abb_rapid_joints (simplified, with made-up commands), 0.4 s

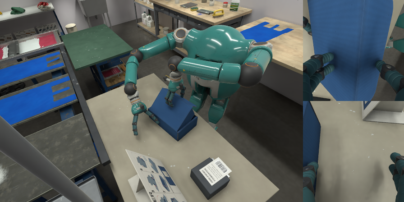R joints 70 56 -61 83 105 -44 43, 594 -111 54, 28 66 -69, 95 -30 10, 126, tips 0 -74 146, 12 74 146, -12 74 146. L joints 110 33 -78 93 103 -88 73, 413 -32 164, -2 1 -100, -98 18 3, 75, tips 0 49 146, 12 -43 146, -12 -43 146. Torso joints 471. Base. Camera 987 329 817, -52 -50 -69, -62 78 -9
T_ROB_R: MoveAbsJ [69.7,55.8,-61.0,83.1,105.2,-44.3,42.9], v10, fine, tool0;
T_ROB_R: g_MoveTo 126.1;
T_ROB_R: Set_thumb [0.0,-74.4,146.0];
T_ROB_R: Set_index [11.5,74.0,146.4];
T_ROB_R: Set_middle [-11.5,74.0,146.4];
T_ROB_L: MoveAbsJ [109.9,32.9,-77.7,93.4,103.3,-88.0,73.1], v10, fine, tool0;
T_ROB_L: g_MoveTo 75.3;
T_ROB_L: Set_thumb [0.0,49.2,145.7];
T_ROB_L: Set_index [11.5,-43.3,146.4];
T_ROB_L: Set_middle [-11.5,-43.2,146.4];
Set_torso [471.3];
Set_base [0.0,0.0,0.0];

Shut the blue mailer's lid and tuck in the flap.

T_ROB_R: Set_thumb [0.0,-76.1,145.0];
T_ROB_R: Set_index [11.5,73.9,146.4];
T_ROB_L: MoveAbsJ [110.1,34.6,-79.3,100.6,94.8,-83.2,78.9], v80, fine, tool0;
T_ROB_L: g_MoveTo 51.2;
T_ROB_L: Set_thumb [0.0,41.4,145.6];
T_ROB_L: Set_index [11.5,-35.0,146.4];
T_ROB_L: Set_middle [-11.5,-36.0,146.4];
